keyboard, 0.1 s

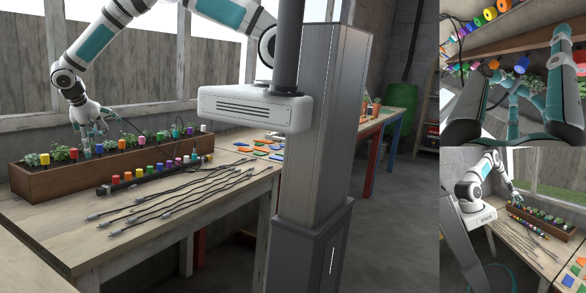R -418 275 1126, 19 84 51, -92 -3 38, 10, tips 0 -12 132, 98 -32 141, 7 12 133, -6 11 133, -89 -29 145. Base. Camera 455, 1 25 97, 100 -5 0

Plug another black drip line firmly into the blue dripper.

> d1 w2 i2 q1 l1 x10
